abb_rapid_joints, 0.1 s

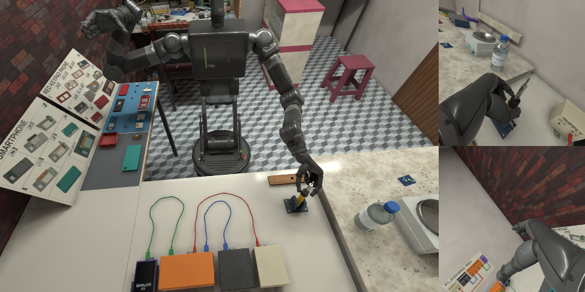R joints 46 71 34 143 56 -101 111, 309 -384 515, 94 32 -13, 34 -90 26, 96, tips 15 -12 123, 21 106 124, 4 106 125, -13 107 122, -28 104 102. L joints 53 26 -34 72 1 -59 114, 738 290 113, 75 -32 -57, -39 -92 0, 17, tips 15 -24 124, 15 -69 125, 6 -43 74, -10 -40 65, -21 -39 59. Torso joints 306. Base. Camera 1042 -23 798, -61 0 -79, 4 100 -2
T_ROB_R: MoveAbsJ [46.4,70.8,34.0,143.4,56.4,-101.4,111.4], vmax, fine, tool0;
T_ROB_R: g_MoveTo 96.0;
T_ROB_R: Set_thumb [14.9,-12.0,123.1];
T_ROB_R: Set_index [21.1,105.6,124.2];
T_ROB_R: Set_middle [3.9,106.3,125.3];
T_ROB_R: Set_ring [-12.5,106.7,121.6];
T_ROB_R: Set_little [-28.2,104.4,102.2];
T_ROB_L: MoveAbsJ [53.0,25.7,-34.4,71.9,1.4,-59.3,114.3], vmax, fine, tool0;
T_ROB_L: g_MoveTo 17.3;
T_ROB_L: Set_thumb [15.5,-23.9,124.1];
T_ROB_L: Set_index [14.9,-69.4,125.4];
T_ROB_L: Set_middle [6.0,-43.1,74.0];
T_ROB_L: Set_ring [-10.0,-40.2,64.7];
T_ROB_L: Set_little [-21.3,-38.8,58.6];
Set_torso [305.7];
Set_base [0.0,0.0,0.0];

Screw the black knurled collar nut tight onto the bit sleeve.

T_ROB_L: MoveAbsJ [54.2,20.5,-34.6,69.5,-9.3,-68.0,122.9], vmax, fine, tool0;
T_ROB_L: g_MoveTo 16.3;
T_ROB_L: Set_thumb [14.5,-24.9,124.1];
T_ROB_L: Set_index [14.7,-69.0,125.3];
T_ROB_L: Set_middle [5.7,-43.2,74.3];
T_ROB_L: Set_ring [-10.0,-40.2,65.4];
T_ROB_L: Set_little [-21.2,-39.0,59.5];
Set_base [-0.1,0.1,0.0];
